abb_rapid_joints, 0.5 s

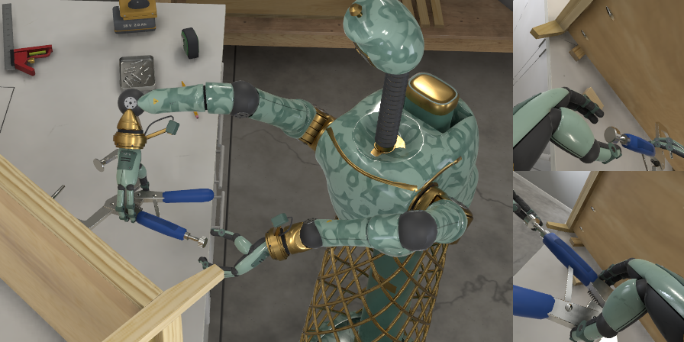R joints 136 6 -46 56 -111 82 110, 490 -270 157, -3 20 -98, 88 47 7, 68, tips 12 -1 104, 18 80 106, 3 80 106. L joints 133 13 53 114 -158 -34 -118, 456 -92 153, 34 -94 0, -75 -27 61, 44, tips 13 -12 105, 18 -68 106, 4 -68 105. Torso joints 647. Camera 1119 679 1450, -49 -48 -73, -72 70 2
T_ROB_R: MoveAbsJ [135.8,6.2,-45.6,56.2,-111.2,81.8,109.7], vmax, fine, tool0;
T_ROB_R: g_MoveTo 67.9;
T_ROB_R: Set_thumb [12.2,-0.5,104.5];
T_ROB_R: Set_index [18.4,80.2,105.6];
T_ROB_R: Set_middle [3.2,79.8,105.5];
T_ROB_L: MoveAbsJ [133.3,13.2,52.8,113.9,-157.7,-34.1,-118.2], vmax, fine, tool0;
T_ROB_L: g_MoveTo 43.6;
T_ROB_L: Set_thumb [12.8,-11.6,104.9];
T_ROB_L: Set_index [17.5,-68.0,105.7];
T_ROB_L: Set_middle [3.7,-67.6,105.4];
Set_torso [647.4];

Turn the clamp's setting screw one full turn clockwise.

T_ROB_R: MoveAbsJ [138.0,5.3,-47.6,65.0,-110.8,77.9,108.0], vmax, fine, tool0;
T_ROB_R: g_MoveTo 53.2;
T_ROB_R: Set_thumb [14.4,35.5,100.5];
T_ROB_R: Set_index [18.0,55.4,105.4];
T_ROB_R: Set_middle [3.1,67.9,104.2];
T_ROB_L: MoveAbsJ [131.4,22.6,55.3,121.0,-156.8,-36.5,-125.9], vmax, fine, tool0;
T_ROB_L: g_MoveTo 53.1;
T_ROB_L: Set_thumb [13.1,-6.5,104.8];
T_ROB_L: Set_index [17.3,-72.4,105.5];
T_ROB_L: Set_middle [3.9,-72.1,105.3];
